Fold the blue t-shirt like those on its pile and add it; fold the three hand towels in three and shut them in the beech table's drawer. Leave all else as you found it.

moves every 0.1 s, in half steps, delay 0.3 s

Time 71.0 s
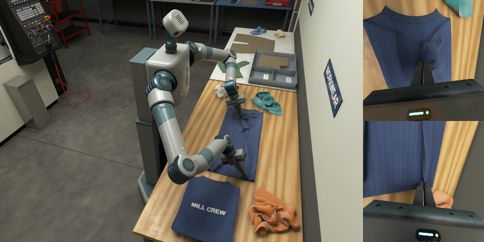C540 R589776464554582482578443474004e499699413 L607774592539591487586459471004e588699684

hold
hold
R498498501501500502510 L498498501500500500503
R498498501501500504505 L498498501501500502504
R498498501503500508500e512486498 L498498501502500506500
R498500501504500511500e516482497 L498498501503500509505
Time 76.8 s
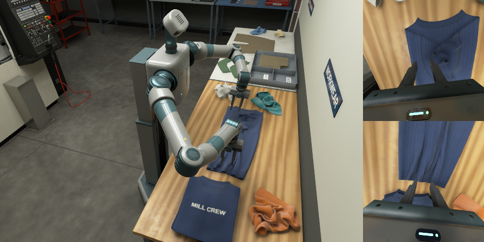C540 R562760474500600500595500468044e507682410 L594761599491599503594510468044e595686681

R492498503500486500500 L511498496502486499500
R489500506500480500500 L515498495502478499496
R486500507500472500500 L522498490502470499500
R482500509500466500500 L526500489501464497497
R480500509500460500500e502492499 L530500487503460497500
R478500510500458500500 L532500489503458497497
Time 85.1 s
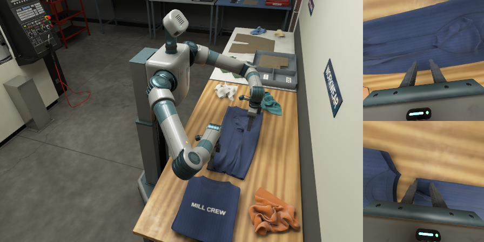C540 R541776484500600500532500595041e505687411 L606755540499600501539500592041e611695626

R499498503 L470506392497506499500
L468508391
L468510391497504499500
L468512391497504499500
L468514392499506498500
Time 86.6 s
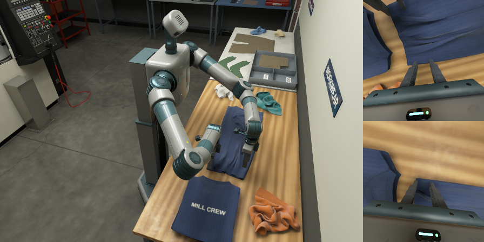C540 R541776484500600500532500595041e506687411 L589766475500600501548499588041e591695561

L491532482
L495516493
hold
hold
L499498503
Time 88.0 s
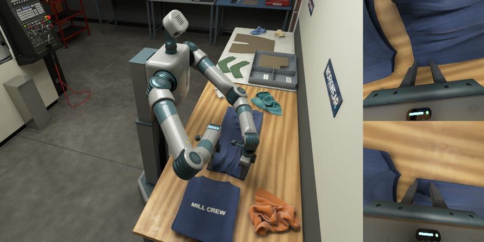C540 R541776484500600500532500595041e506687411 L585777466500600500548500588041e580699551

R499500503 L498500505
R499502504 L498502505498502501500
L498504505
L497504503
R499500503 L497506503
R498502501 L497506503
hold
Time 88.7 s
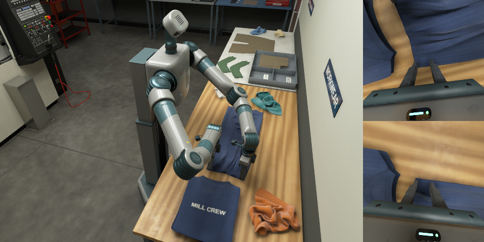C540 R541777484500600500532500595041e506687411 L585777467500600499548500588041e581700552

R499502503
hold
L499500503
R499500503 L499502503
R499502503
hold
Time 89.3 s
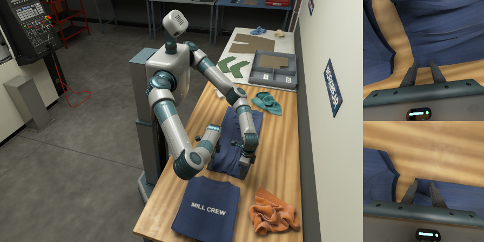C540 R541777485500600500532500595041e506687411 L585778467500600499548500588041e581701552

R499502503499500498493 L499502503500500500494
R499500504 L500502506
R500500506500500500496 L501502508500500500494
R501500508 L503502509
R503502509500500500494 L503504509500500500494
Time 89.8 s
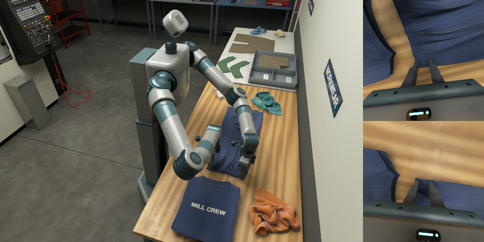C540 R541778485500600500532500595034e506688411 L585779467500600499548500588035e580701552

R503500509 L504504511
R503500509500500500495 L504502511500500500495
R501500510 L504502511
R501502510500500500494 L504504511502500499493
R501502510 L504504511
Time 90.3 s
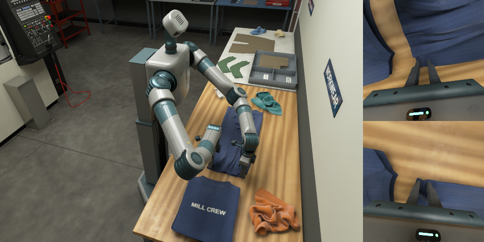C540 R542778486500600500532500595020e507689412 L586779468500600499548501587020e582701553

R501502510500500500496 L504502511502500499495
R501500510 L504504511
R501502510500500500496 L504504511500500500497
hold
hold
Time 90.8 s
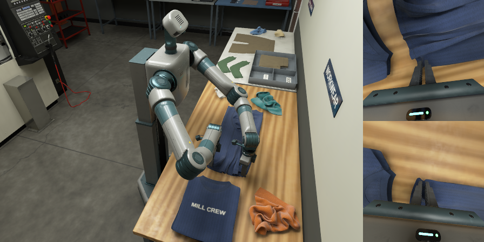C540 R542779487500600500532500595011e509689413 L587779469500600500549500587009e582701554

hold
hold
R499502503500500500490
hold
hold
L500502506
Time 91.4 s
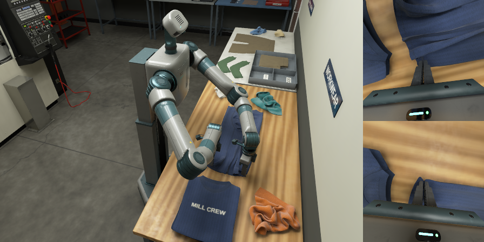C540 R542779488500600500532500595006e510690414 L587779470500600500549501587004e583702555

hold
hold
L502504506
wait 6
L499502504
hold
L499504504
hold
hold
hold
hold
R499504503
hold
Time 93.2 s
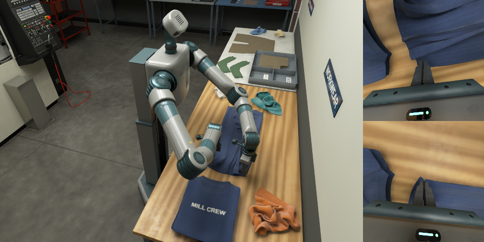C540 R542779488500600500532500595004e510690414 L587779470500600500549501587004e583702555

R499502503
hold
hold
hold
hold
L499502504
hold
hold
L501504504
hold
hold
hold
hold
R498504501
hold
L499502504
R499502503
L499504504
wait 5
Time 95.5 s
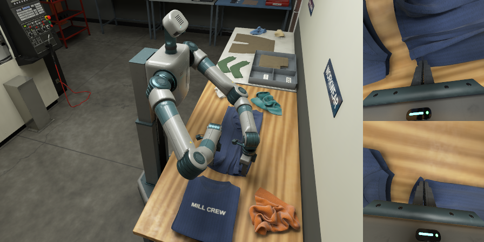C540 R542779488500600500532500595004e510690414 L587779470500600500549500587003e583702555

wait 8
L499498503
hold
hold
hold
L499498503
hold
hold
hold
hold
L499498503500500500506
hold
hold
hold
L499500503500500500495
hold
hold
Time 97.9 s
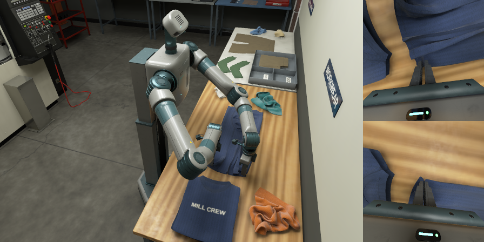C540 R542779488500600500532500595004e510690414 L587779470500600500549500587008e583701555

hold
hold
hold
L499498503500500500490
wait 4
L503500503
R499500503 L506502504499498498500
R499496504 L512500504499494498500
R500492506 L518496502499492498500
R501486508 L524490502500490500500
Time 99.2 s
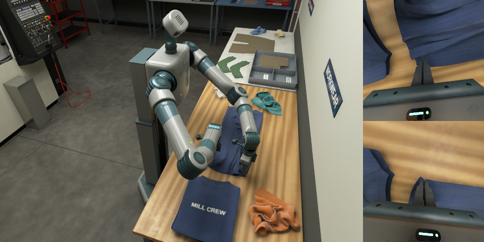C540 R542779488500600500532500595004e510690414 L587779470500600500549500587003e583701554

R503482509497500499500 L526488501498488501500
R504480511 L527484503498488501500
R502480512 L525482506499488498500
R503480514 L524480508499490498500
R501482515 L522480509499492498500
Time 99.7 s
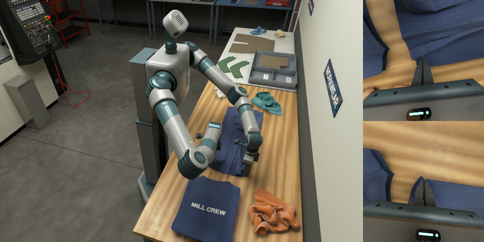C540 R543777489500600500532500595004e511689414 L591778470500600500544500590003e583700554

R503482514 L523480511500494500500
R503482516 L522480514500494500500
R505482515 L521480518500494500500
R503482516 L520480521500492500500
R503484514 L518480521
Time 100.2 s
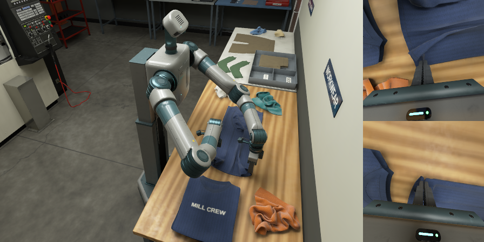C540 R543773492500600499532501595004e514689415 L596774471500600500537500593003e585699556

R501486515 L515482518500494500500
R500490511 L509486514
R501494508 L506490511
R499496504 L503494508500498500500
hold
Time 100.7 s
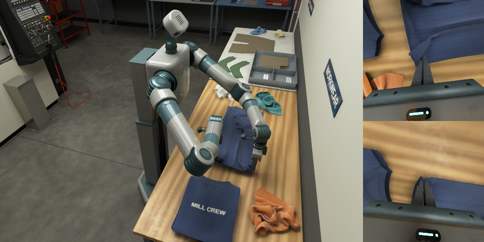C540 R545770494500600499532501595004e517688416 L601771474500600500533500594003e589697559

hold
R499498503
hold
hold
hold
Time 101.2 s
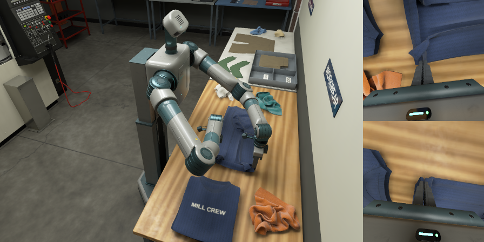C540 R545769495500600499532501595004e518688417 L602770475500600500532500595003e590697560

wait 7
R500494506 L500494506
R502490512 L502488512
R505480521 L505478521498500501500
R508470529498498501500 L507470532
R512458540496500501500 L511458543496500501500
R515450550496500501500 L514450550496500501500e541486556
R516446556494500502500 L516444558494500502500e545484562
R519442559 L515442560e543480561
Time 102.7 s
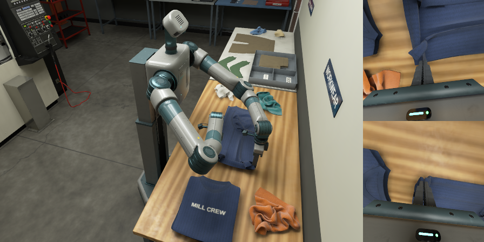C540 R546766498500600499532501595004e521687418 L603766478500600499532501595003e592697563

R519442559495500504500 L515442560497500503500
R519442559495500504500 L517440560497500503500
R517442560 L517440560497500503500
R517442560496500501500e571460564 L518440562494500502500
R517442560496500501500 L518440562
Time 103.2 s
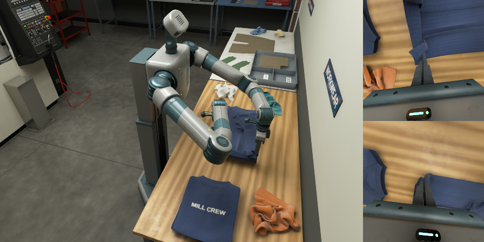C540 R550754510499600495532505595004e540682430 L607754491499600495532505595003e603693579

R517442560494500502500 L518440562494500502500
R518442562494500502500 L517442560
R519442561494500502500 L517442560495500504500
R519442559494500502500 L519444559495500504500
R519442559494500502500 L519442561495500504500
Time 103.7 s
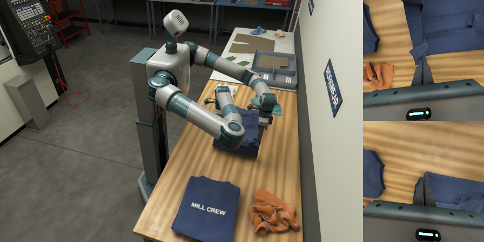C540 R554743521498600493532508594004e552676441 L610743502498600492532509594003e608690590

R517442560494500502500 L519442561494500502500
R517444560494500502500e542434570 L517442560494500502500
R517444560494500502500e537418570 L517442560494500502500e515474560
R517444560494500502500e532420572 L517442560494500502500
R517442560494500502500 L518442562494500502500e513462561
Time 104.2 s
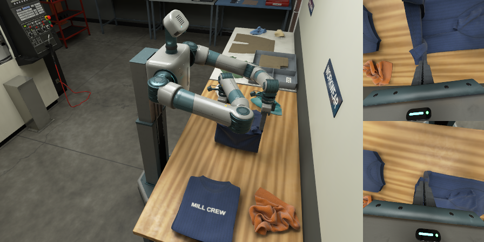C540 R558731534496599488532512594004e564667456 L615731515496599487532513594003e612686604

R517444560494500502500 L517444560e513450567
R518444557494500502500 L519444559495500504500e511448566
R516448556e514446565 L517446555495500504500
R515452550496500501500e507432557 L515452550
R511460543496500501500e504438547 L510458541496500501500
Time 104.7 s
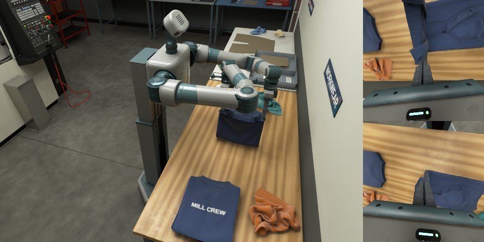C540 R563718548494598483531518593004e572650475 L619718529495598483532517593003e616677620

R508470529 L506470530
R504480518 L504480518498500501500
R501488508 L501488508
hold
hold
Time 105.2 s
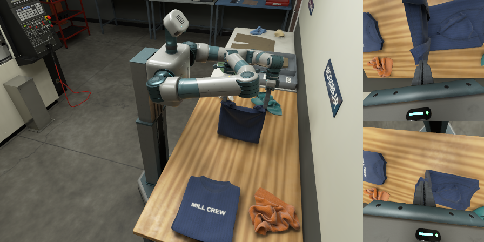C540 R565711556493598481531521593004e573640484 L622711537494598480531521593003e616673629

hold
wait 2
R497500497 L497498497
R496500495 L496498495
hold
hold
